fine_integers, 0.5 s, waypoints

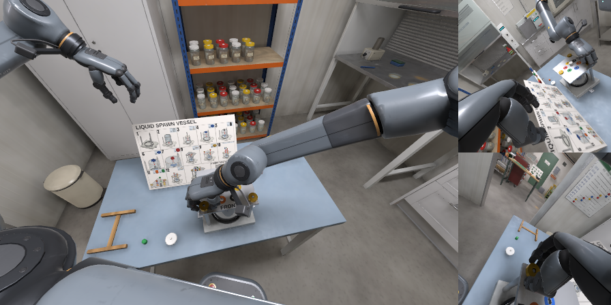R 316 127 199, -2 5 -100, -12 99 5, 25, tips 17 24 123, 25 67 125, 6 66 125, -14 43 56. L 523 422 411, 0 0 -100, -34 94 0, 40, tips 16 -18 123, 26 -75 125, 6 -75 125, -13 -40 67. Base. Head 10 48. Camera 128 15 670, 66 12 -74, 18 -98 0
31637,12692,19923,1827,-31192,-821,2532,1709,2436,12335,2530,6674,12500,560,6562,12523,-1359,4315,5625,52260,42158,41142,5433,-30934,44,3992,1648,-1835,12337,2607,-7474,12471,560,-7481,12490,-1313,-4043,6652,0,0,0,1791,8385

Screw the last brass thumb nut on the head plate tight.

31592,12570,19986,15686,-26816,-749,3457,1707,2163,12336,2629,7261,12502,560,7239,12418,-1343,4109,6447,52270,42080,41167,5432,-30932,30,4034,1659,-1755,12318,2594,-7485,12470,560,-7476,12494,-1332,-4041,6663,-1,0,0,1785,8386
